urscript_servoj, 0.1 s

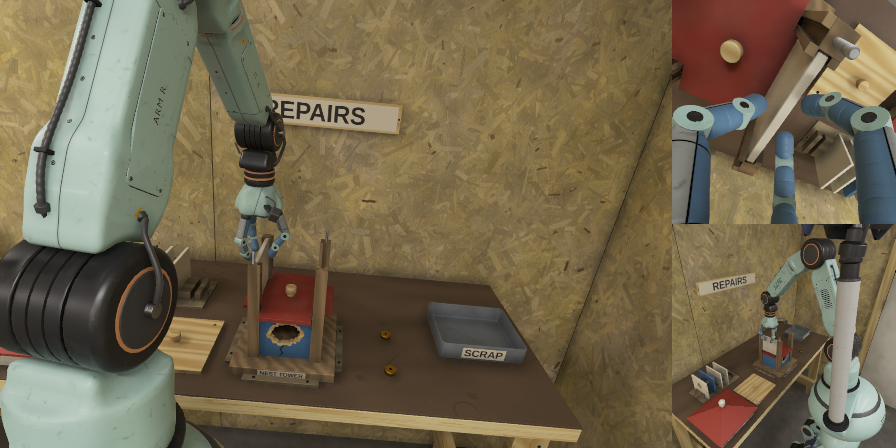R joints 10 14 116 2 42 -101, 404 -72 237, 1 0 -100, 0 100 0, 34, tips 0 -25 147, 21 13 146, -22 13 146. Torso joints 280. Base. Camera -339 -224 610, 93 -1 -37, 3 -100 9
servoj([0.1720, 0.2463, 2.0320, 0.0303, 0.7249, -1.7635])
rq_move(194)
set_thumb([0.000, -0.025, 0.147])
set_index([0.021, 0.013, 0.146])
set_middle([-0.022, 0.013, 0.146])
set_torso([0.280])
set_base([0.000, 0.000, 0.0000])

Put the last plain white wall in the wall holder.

servoj([0.1715, 0.2458, 2.0318, 0.0299, 0.7251, -1.7626])
rq_move(209)
set_thumb([0.000, -0.020, 0.147])
set_index([0.018, 0.011, 0.146])
set_middle([-0.018, 0.010, 0.146])
